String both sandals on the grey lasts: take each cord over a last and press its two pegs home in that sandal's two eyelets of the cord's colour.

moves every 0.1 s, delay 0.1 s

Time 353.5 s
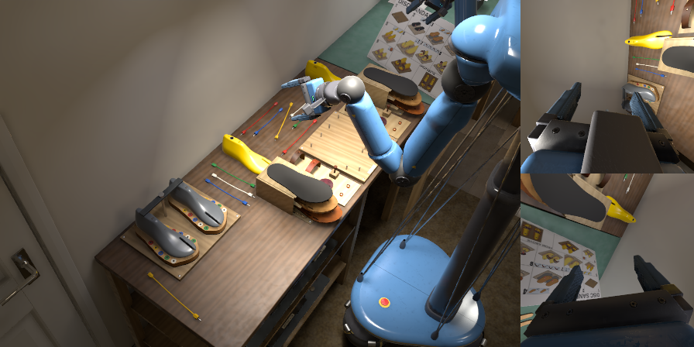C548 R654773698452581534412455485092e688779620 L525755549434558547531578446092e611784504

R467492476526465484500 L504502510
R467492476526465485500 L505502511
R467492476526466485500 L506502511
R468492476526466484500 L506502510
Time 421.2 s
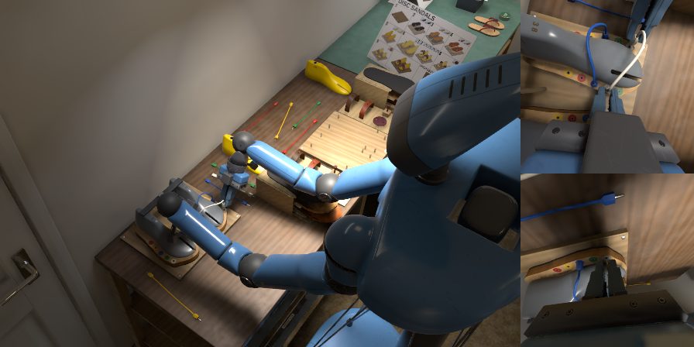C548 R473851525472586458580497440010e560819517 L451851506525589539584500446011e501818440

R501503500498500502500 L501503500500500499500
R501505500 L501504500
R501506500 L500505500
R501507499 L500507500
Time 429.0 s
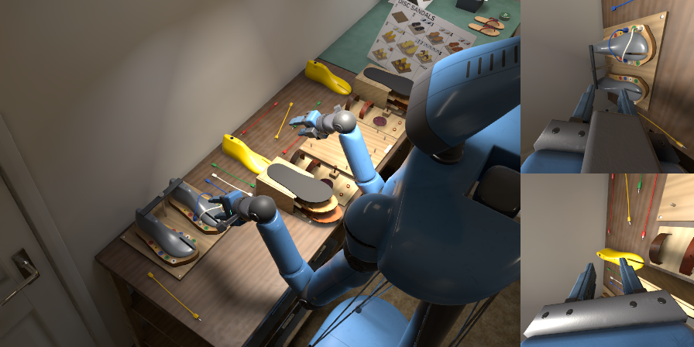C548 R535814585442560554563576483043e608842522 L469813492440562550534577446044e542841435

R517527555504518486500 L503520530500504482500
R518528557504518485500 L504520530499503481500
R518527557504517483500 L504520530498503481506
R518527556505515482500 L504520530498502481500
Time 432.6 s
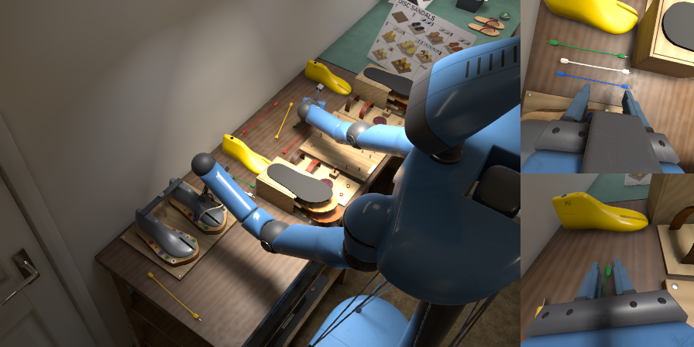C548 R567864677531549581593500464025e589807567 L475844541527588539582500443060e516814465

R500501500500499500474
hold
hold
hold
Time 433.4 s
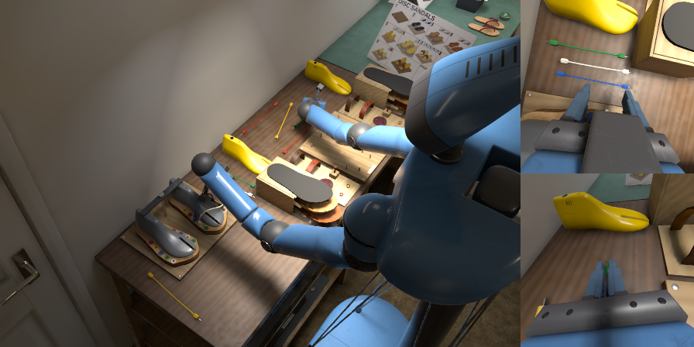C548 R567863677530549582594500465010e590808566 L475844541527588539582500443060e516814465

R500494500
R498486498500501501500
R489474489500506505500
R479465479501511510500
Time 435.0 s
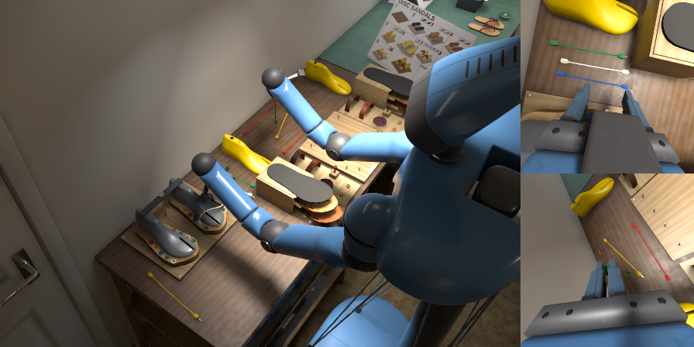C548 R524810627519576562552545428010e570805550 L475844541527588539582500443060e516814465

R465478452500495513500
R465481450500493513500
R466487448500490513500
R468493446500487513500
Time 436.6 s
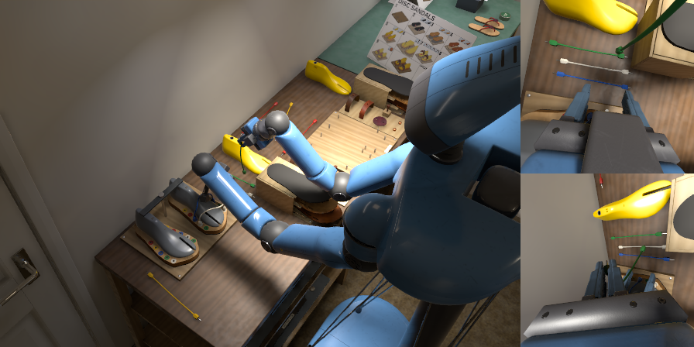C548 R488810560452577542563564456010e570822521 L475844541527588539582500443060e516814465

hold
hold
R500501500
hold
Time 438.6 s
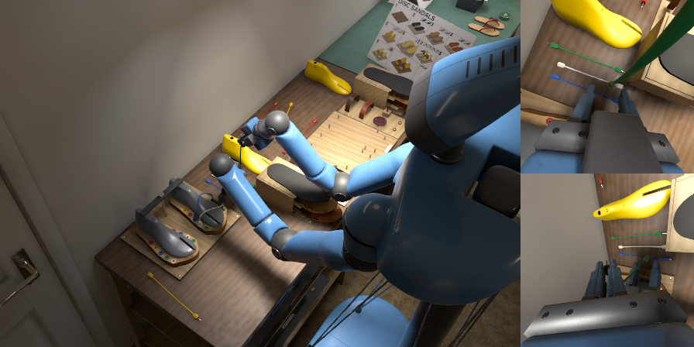C548 R488810560452577543563564456010e570822521 L485845547517586547592503461038e524821463

L503501504
hold
hold
L500501500
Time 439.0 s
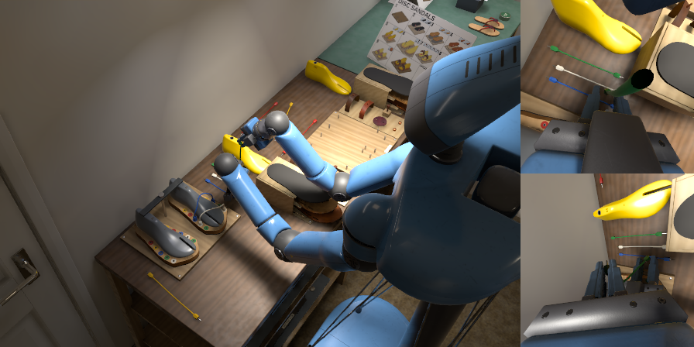C548 R487810560452577543563564456010e570822521 L486845549516586549593503464028e526823464

hold
hold
hold
L500501498
L499501497500500500472
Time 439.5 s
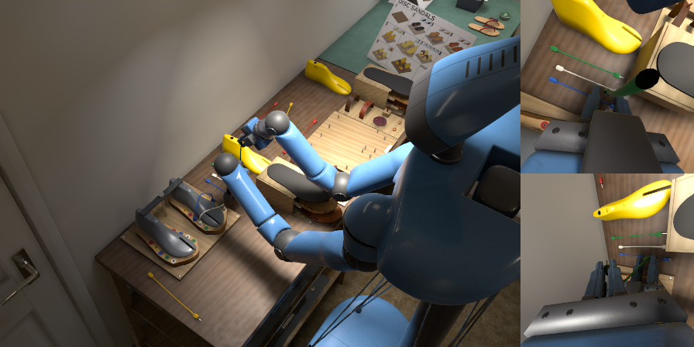C548 R488810560452577543563564456010e570822521 L486845549516586549593503464028e526822464

hold
hold
hold
hold
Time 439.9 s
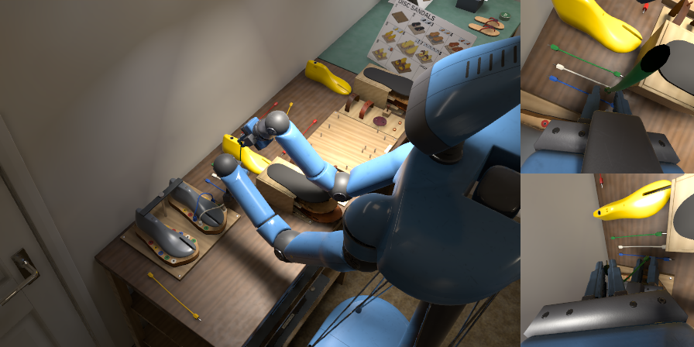C548 R488810560452577543563564456010e570822521 L486845548516586549593503464028e526823463

hold
hold
hold
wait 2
R497503494498500501500 L494498496499503498500
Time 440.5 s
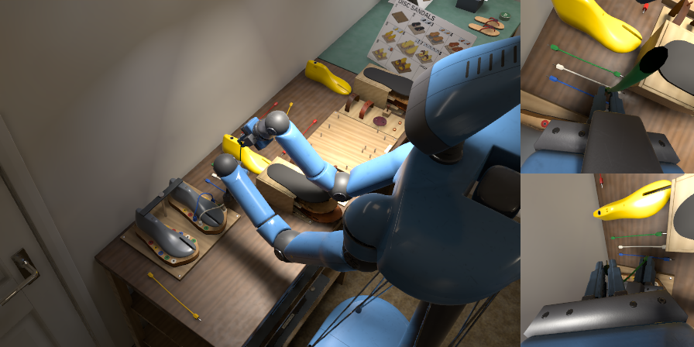C548 R488810560452577543563564456010e570822521 L486845548516586549593503464011e526823463

R493506487495499501500 L486494490499507496500
R488511477491498500500 L473488481501512493500
R482515467487497500500 L462484473502515489500
R479518460484497500500 L456481466505515487500
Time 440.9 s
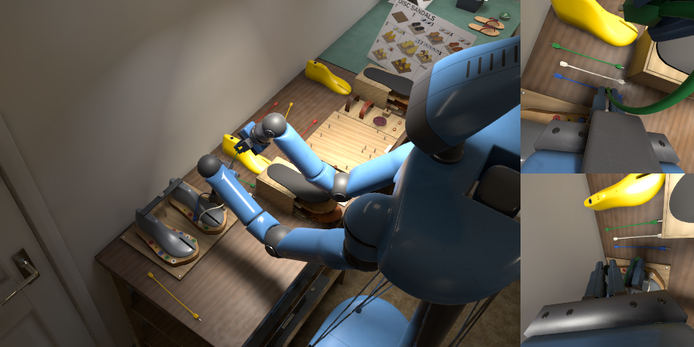C548 R484813553451580534564560451010e569821520 L477841542530584546587496451011e519818464

R478519458483497500500 L454480460507514488500
R478519458483497500500 L455483456508510490500
R479518458483498499500 L458486453508505492500
R481518459483499498500 L461492450506501494500
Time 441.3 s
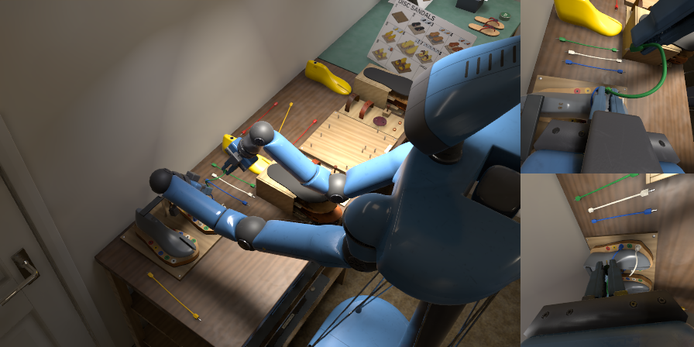C548 R474821535451586510566545440010e566819517 L457833524552571547576488436011e498800458

R481518461484499498500 L463496448504499497500
R481519461484500497500 L464501447502498501500
R481520462484501497500 L466505446499497504500
R480520463484501497500 L468509445496497507500
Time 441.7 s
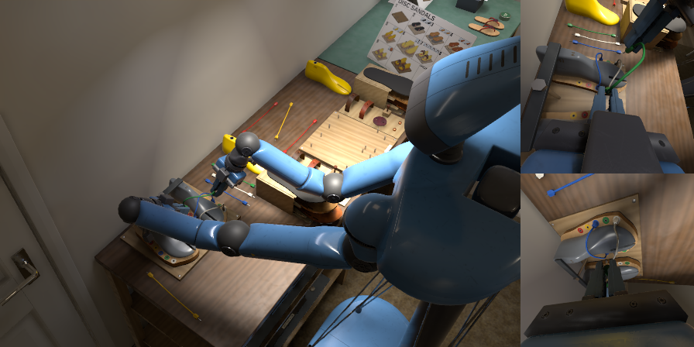C548 R465829517455588489568526432010e563815514 L441832501553567552576490436011e487788446

R480522463484501497500 L470514445494497510500
R479526464485503496500 L473522448491497513500
R478530465486503496500 L476530453489497514500
R480530472490503497500 L486532471492497512500
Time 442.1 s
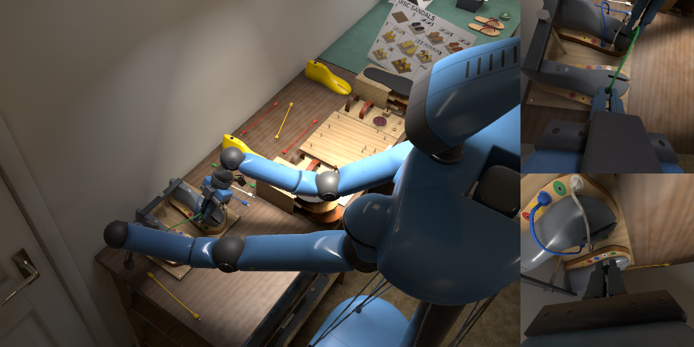C548 R456840500460586470567505426010e558810512 L428839477538580546580496441011e484789435

R484528481494502498500 L496530488495498508500
R490520489 L502522500497499504500
R494512496 L503512505
R497507499 L503506505
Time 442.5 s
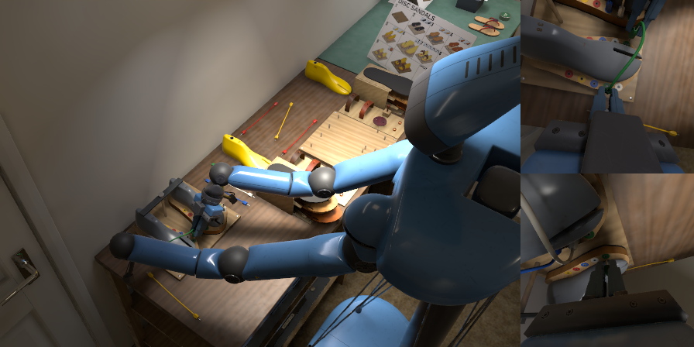C548 R450850493461585463565497424010e553803509 L426850472529586542582500443011e488799432

L503504503
R500502500
R500501500
hold
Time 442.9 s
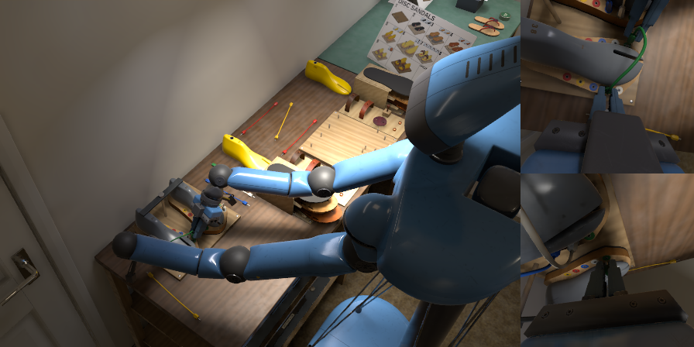C548 R450851492461585464565497424010e552802509 L427851473529586541582500443011e489800433

hold
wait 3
R501502500499500501500 L500502500
R501504500497500502500 L501503500501500500500
R501506500498500502500 L501504500
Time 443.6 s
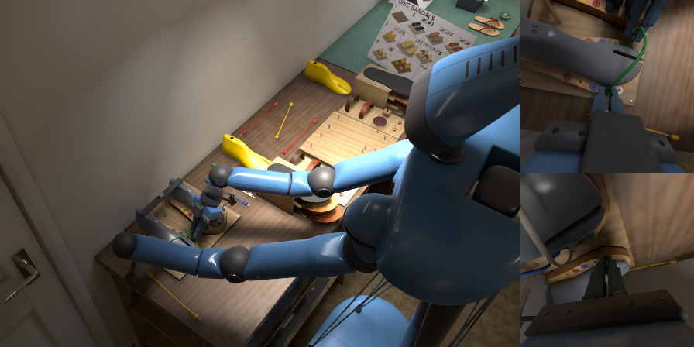C548 R450851492461584463565497424010e553802509 L427851473529586542582500443011e489800433

R500506500 L500506500
R500506500 L500507500
R500506500 L500506500
hold
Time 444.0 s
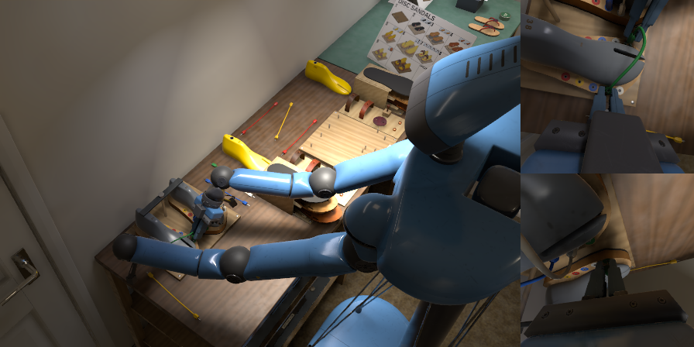C548 R450853492459583462565497424010e553804510 L427853473529586542582500443011e489800433

L500503500
hold
hold
R500510500502500497500 L500509500499500500500
R499516499504500494500 L500515500498500500500
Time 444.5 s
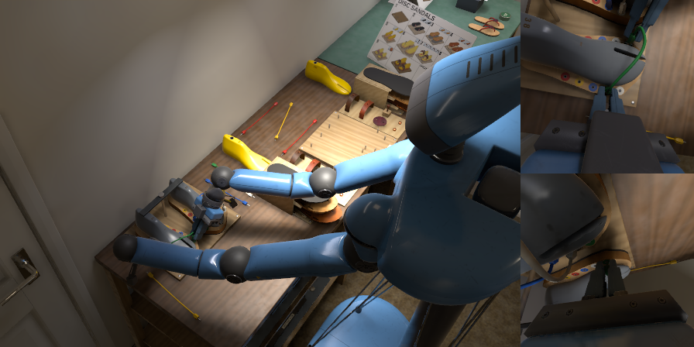C548 R450853492459583462565497424010e553804510 L427854473529586543582501443011e489800433

R500518499 L500516500497500499500
R501519500502501496500 L501517500
R501519500 L501516500
R501518500501500496500
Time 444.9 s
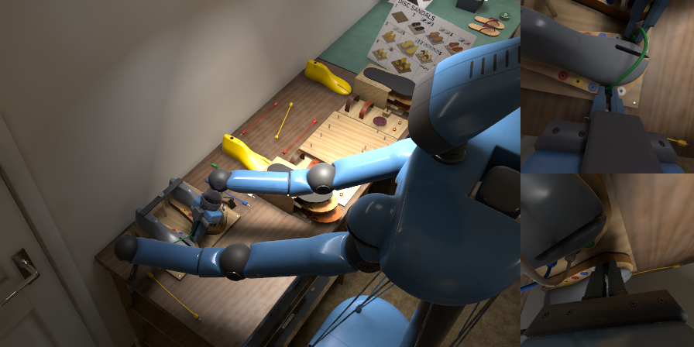C548 R449855492461585464565497424011e550798509 L427856473528586541582500443011e487797433

hold
R501513501 L500513500
R501506501501500498500 L500507500499500500500
R502500501501500500500 L500501499500500500500
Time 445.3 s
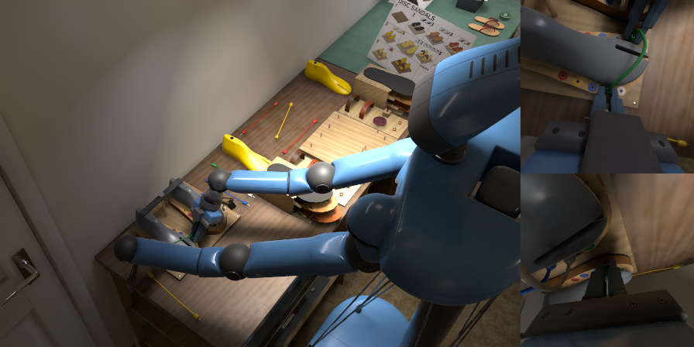C548 R449856492462585464565497424010e550797509 L427856473529586542582500443011e487797433

R502499501 L500499499
hold
hold
R501498501500500500510 L500499499500500500510
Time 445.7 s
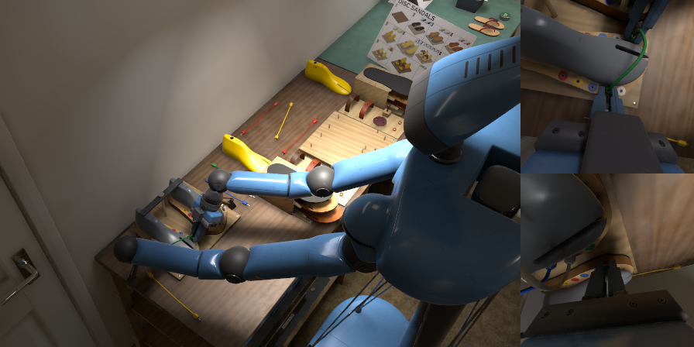C548 R449856492462585464565497424010e552801509 L427856473529586542582500443011e489800433

R501498501500500500505 L500499499500501500505
hold
hold
hold
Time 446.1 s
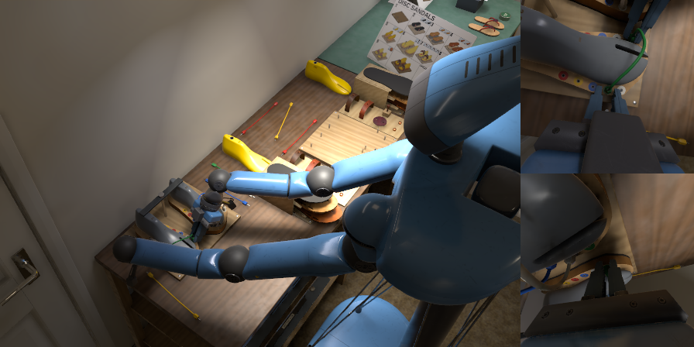C548 R449856492462585464565497424015e552801509 L427856473530586542582500443021e488799433

hold
R500502500
hold
hold
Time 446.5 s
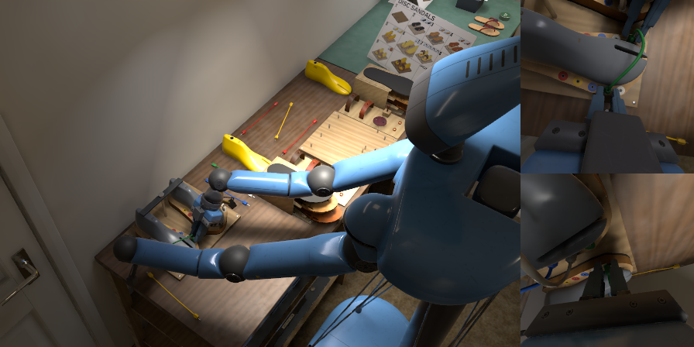C548 R450855492462585465565497424015e552801509 L427855473529586542582500442016e488799433

hold
R504493502 L498493496
R508485507 L495485492
R514473518503498499500 L492476491501499500500
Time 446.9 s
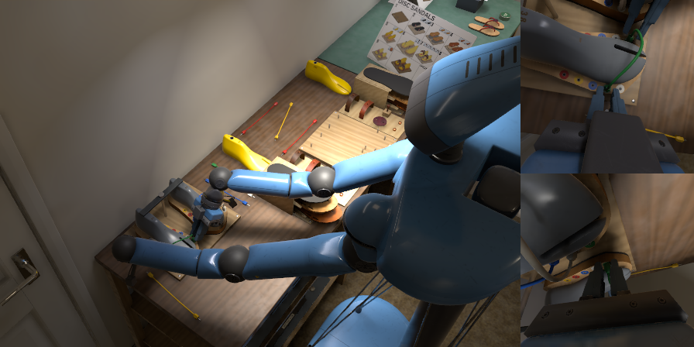C548 R451853493462585464565497424015e552802509 L426853472529586542582500443016e488799433

R519463530507497499500 L493472493502498500500
R521462543511497498500 L496473501502497501500
R522470553513498496500 L500479509503496500500
R521478560514499495500 L504485516504495500500
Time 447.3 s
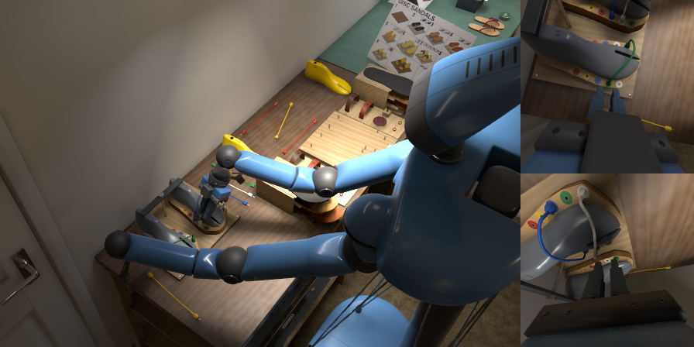C548 R459838508465590474568505426015e556807513 L424842471527585545584502446016e487797431

R519486565515500495500 L506490519503495500500
R518491567516502496500 L509493522503495500500
R518495567517503496500 L511494524502495500503
R519499567518503496500 L514496524501495500500
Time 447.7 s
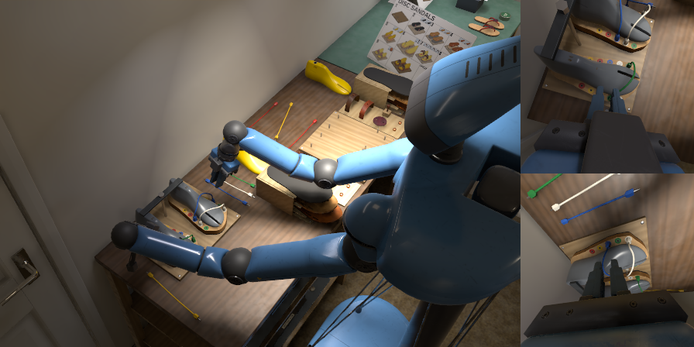C548 R467832536470595496567518428015e556806521 L427837479523583551588505453016e490802433

R519501566519502497508 L515496525500495500512
R520503566520502496500 L516497526499495500500
R521503566521502495514 L517498527499494499519
R522504566522502495500 L519499526498494499500
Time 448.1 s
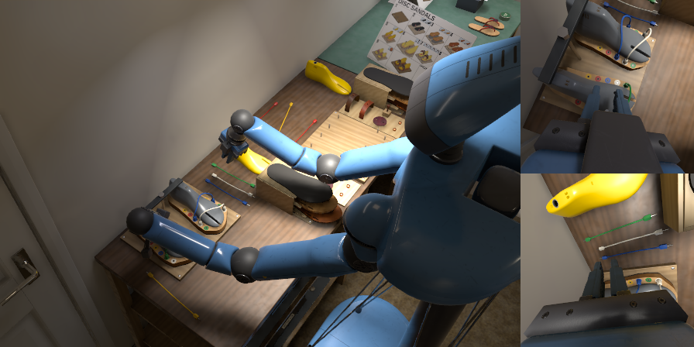C548 R475832565476594523566534433015e559807527 L433835491519583552591504460034e495808438

R524505565522501493516 L520499526497494500510
R526505564521499491500 L521499527496493500500
R527506563520498490506 L522499527496493500509
R529507562519498488500 L523499526496493500500
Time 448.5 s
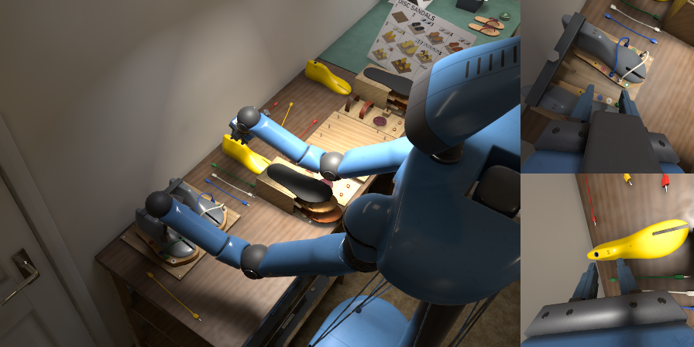C548 R486834594486584552571545446041e563810532 L442834503514586549595502469054e501813444

R531508561518497486500 L524499526497493500504
R532508561516496485500 L525499526497492500500
R534509560514495484500 L525499525497492500500
R535508558512494484500 L525499525498492500500
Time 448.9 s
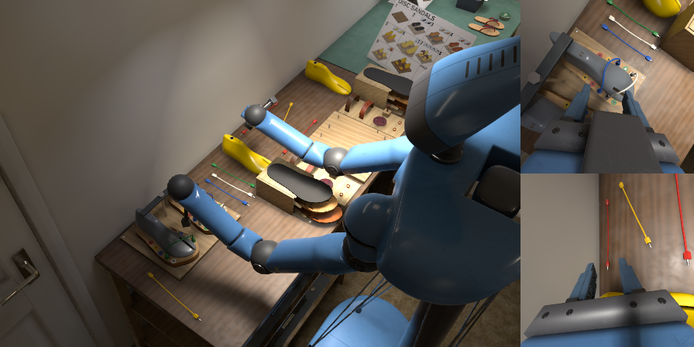C548 R499837620499571571582541460041e567811539 L453833514508588546598501481060e509817450

R536509558511494483503 L526499526499492500500
R537509557509493483500 L527499525499492500500
R538509556508493484500 L527498525500491500500
R540509555507492484500 L527498525501491500500
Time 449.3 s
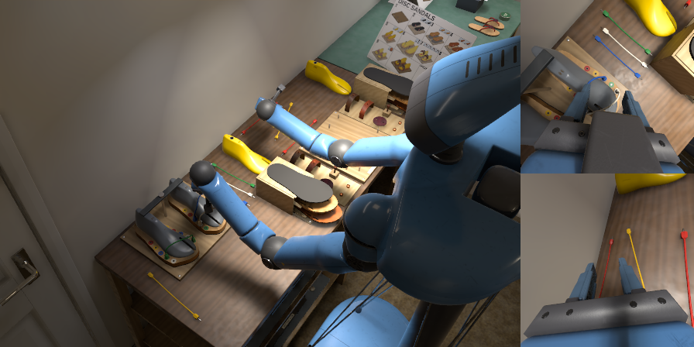C548 R515840646508559581594524474041e572810548 L464832525502589545600501494060e516821456

R540508554505492485500 L527499524501491500500
R535507547504492487500 L523499521502492499500
R528505537503493490500 L519500517502494499500
R519505523502495494500 L512501511501496500500
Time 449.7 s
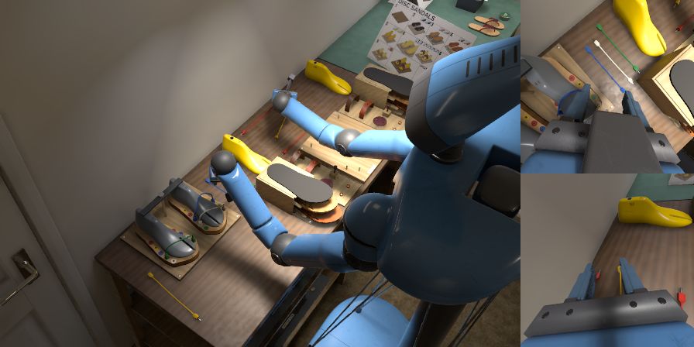C548 R531843668510551586599505485044e579808558 L475831536497588547600500507060e523823460

R511502513501497497500 L507500506501498500500
R505501506501499498500 L503500502
R502500503501499499500 L501501501
hold
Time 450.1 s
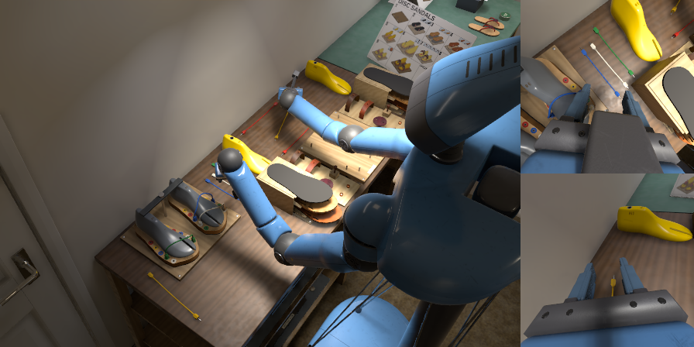C548 R535844673509548587599500489044e581807562 L478831538495588547600500510060e526824461

hold
hold
R500504500 L500503499
R500510499e499508500 L500509499e500509500
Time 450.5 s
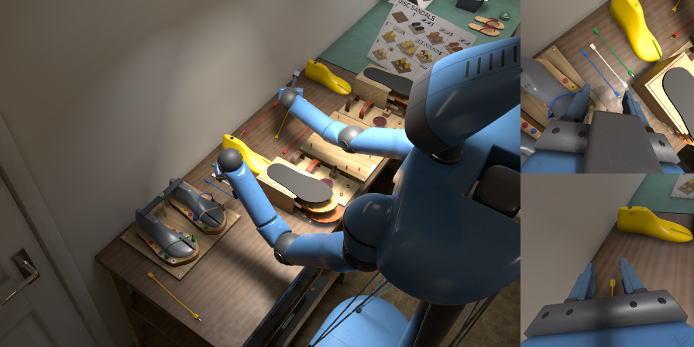C548 R536844673509548587599500490044e582807561 L478831538495588547600500509060e526824461

R500518500e499517500 L500518500e500517500
R500523500e499520500 L500523500e500522500
R499523501e499519501 L500523501e501521500
R500519500e500520500 L500519500e500520501
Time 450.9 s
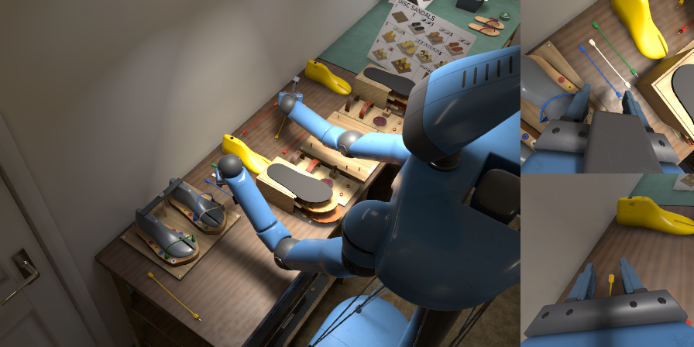C548 R536852673509548587599500490044e582813562 L478839538495588547600500509060e526830461

R500511499e500516500 L501512499e499514501
Re500507500
hold
L500500500
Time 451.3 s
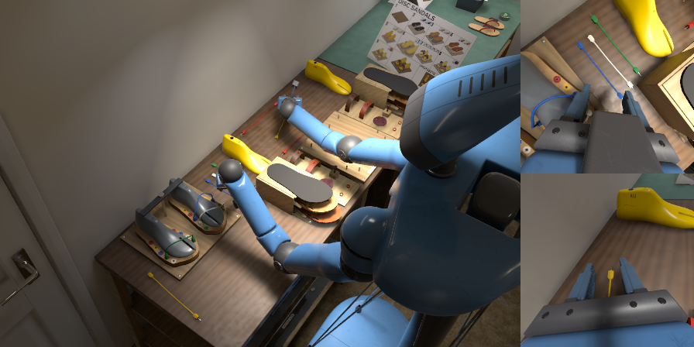C548 R535856673509548587599500490044e582819561 L478843538495588547600500509060e526836461

hold
hold
R501507502500500500481
R502513504
R502516504
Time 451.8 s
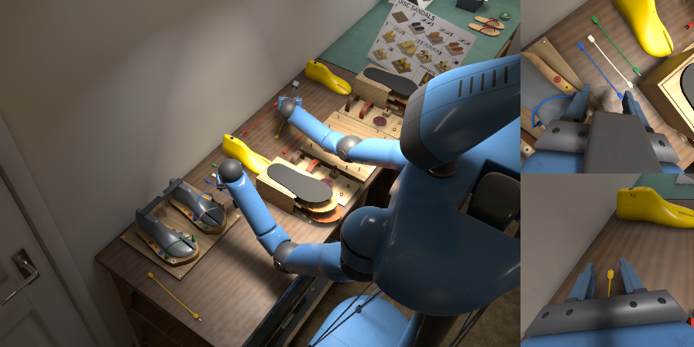C548 R536857673509548587599500490044e582818562 L478843538495588547600500509060e526836461

R501516502
R500512501
R500507500
hold
